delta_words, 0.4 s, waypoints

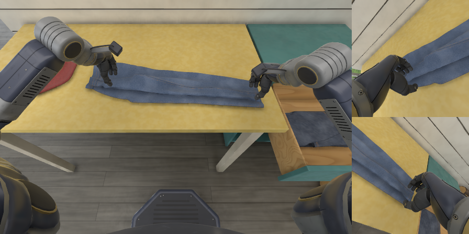R 274 421 371, 0 100 2, 1 -2 100, 39, tips 15 20 124, 21 74 126, 4 73 125, -13 75 122, -28 76 109. L -232 416 428, 0 100 -4, 0 -4 -100, 42, tips 15 -18 124, 21 -76 126, 4 -75 125, -13 -76 122, -28 -78 109. Base. Head 0 58. Camera 1313, 0 85 53, 100 0 0

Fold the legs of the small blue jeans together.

R left 7 down 1 away 18 tipnear 1 open 3t500499500i500502500m500502500r500500500l500502500 L right 42 up 1 away 22 tipnear 2 open 5t500502500i500498500m500498500r500496500l500496500 B500500500 E499500
